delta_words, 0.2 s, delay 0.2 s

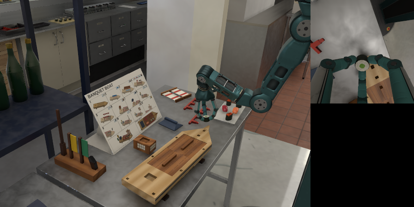R 267 718 1245, 14 98 -17, -1 -17 -99, 29, tips 0 -24 152, 20 12 152, -19 11 152. Base. Camera 831, 1 46 89, 100 -2 0

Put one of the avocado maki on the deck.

R left 37 up 8 near 78 tipnear 2 ccw 31 tipleft 2 close 15t500504499i495496497m505497498 B500500500
